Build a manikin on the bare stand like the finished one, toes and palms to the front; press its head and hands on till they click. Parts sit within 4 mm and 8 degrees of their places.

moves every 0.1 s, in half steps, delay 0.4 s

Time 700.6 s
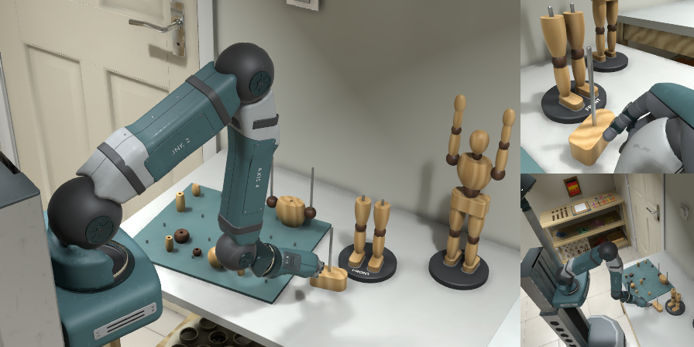C532 R514779604506576565599502489032t515514624i515579625m506544575e488653574

R596496477500516500500
R602500476500518500500
R594504477500516500500
R578508480500512500500
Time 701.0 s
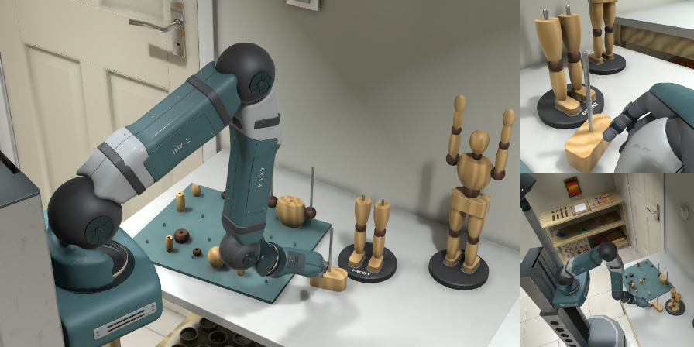C532 R519778603508576565599502486032t515514624i515579625m506544575e488652573

R545506485
hold
R502500496
hold
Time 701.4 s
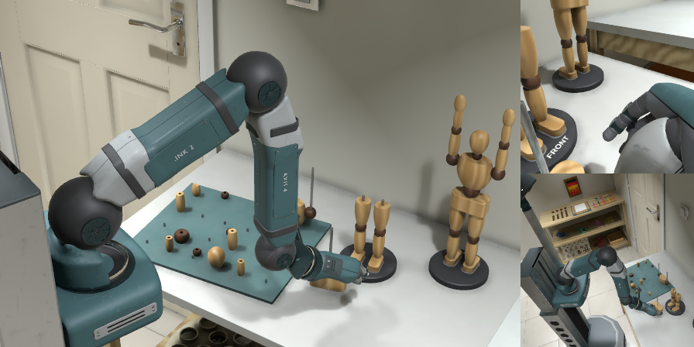C532 R539779599514576564597502475032t515514624i515579625m506544575e492653566

hold
hold
R498524500
R498546500
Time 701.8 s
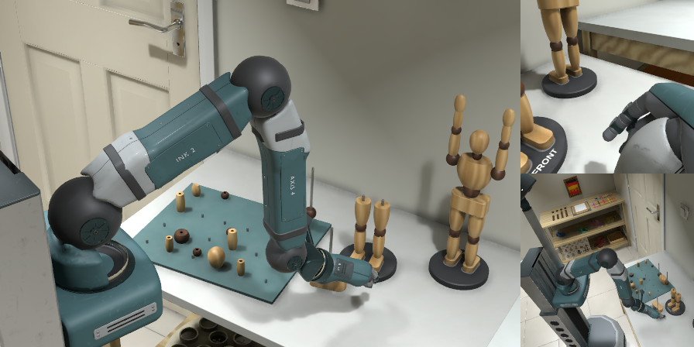C532 R543779598516576563596502474032t515514624i515579625m506544575e494654564

R500548500
R502534500
R505516508
R509506519500498500500
R510500525500496500500
